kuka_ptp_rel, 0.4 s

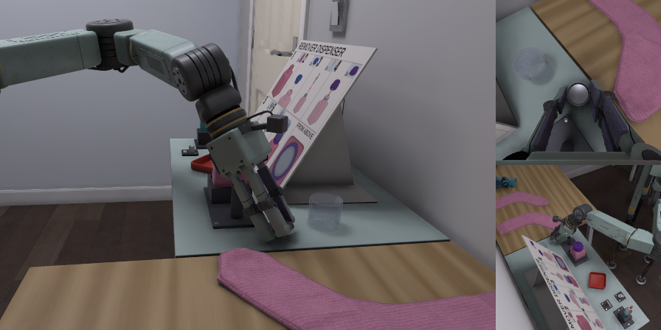R joints -21 99 90 118 103 58 -39, 620 -392 28, 24 -51 -83, -91 -42 0, 38. Torso joints 582. Camera 233 -787 293, 60 73 -31, 78 -62 4

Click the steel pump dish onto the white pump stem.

PTP_REL {A1 -1.18, A2 2.18, A3 -3.08, A4 0.33, A5 -2.95, A6 2.02, A7 -0.93}
GRIP(28.9)
